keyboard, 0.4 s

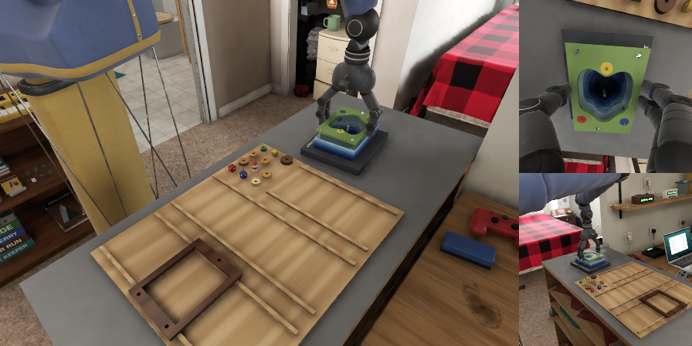R 228 488 817, 0 100 1, -81 -1 59, 114, tips 0 -69 177, 15 67 178, -15 67 178. Camera 1438, -2 63 78, 100 4 0

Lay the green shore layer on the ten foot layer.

> d1 f13 s1 x13 thumb 0 -28 2 index 0 24 0 middle 0 24 1
